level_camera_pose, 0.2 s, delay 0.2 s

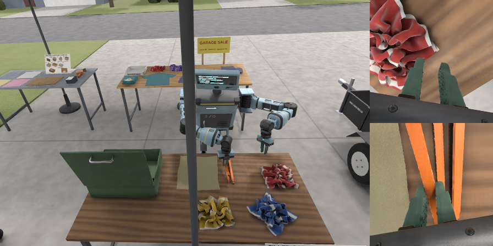R 240 1179 1192, 1 100 0, 99 -1 11, 13. L 517 1096 1220, 0 99 -17, -53 14 84, 22. Base. Camera 1265, -3 56 83, 100 5 0
R560795548501600500599499511013 L629774555500599483447514584022 B500500500

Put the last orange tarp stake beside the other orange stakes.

R565802548501600500600499500008 L632774555501599486454513588022
